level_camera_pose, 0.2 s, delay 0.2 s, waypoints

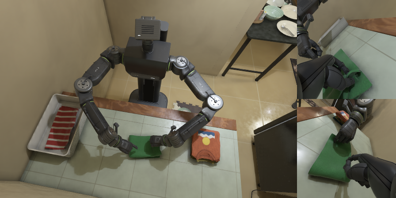R -100 981 194, -6 100 2, 94 6 -35, 0, tips 28 66 79, 24 92 102, 4 34 54, -9 31 50, -19 31 46. L 59 1022 236, -5 100 1, 99 5 -13, 0, tips 17 -30 105, 18 -46 104, 4 -34 53, -8 -32 49, -18 -31 46. Base. Camera 1909, 2 89 46, 100 -2 0
R475745299494600502594506465000t500500500i500500500m500500500r500500500l500500500 L515755309495600501599505487000t500500500i500500500m500500500r500500500l500500500 B500500500

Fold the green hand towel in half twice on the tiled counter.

R475745298495600502594505465000m500500501 L515753309494600500599506486000t500495499i499510495
